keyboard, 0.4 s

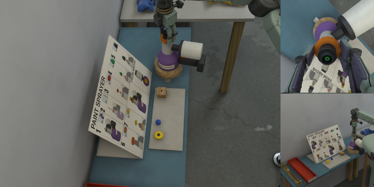R -1 912 831, 0 100 0, 59 0 -80, 53. Base. Camera 1143, -11 85 52, 99 12 0

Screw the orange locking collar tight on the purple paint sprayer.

> d1 q46 l1 x9
